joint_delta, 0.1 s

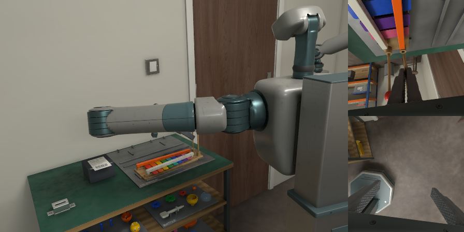R joints -16 128 14 126 119 -66 40, 436 -393 1032, 0 0 -100, 0 -100 0, 128. L joints 86 73 -100 120 -64 37 -45, 534 234 911, 23 -73 -64, 95 30 0, 5. Torso joints 647. Base. Camera -678 619 1421, 93 -23 -30, -26 -96 -6

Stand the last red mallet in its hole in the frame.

L493499498499498494496495 B500500500
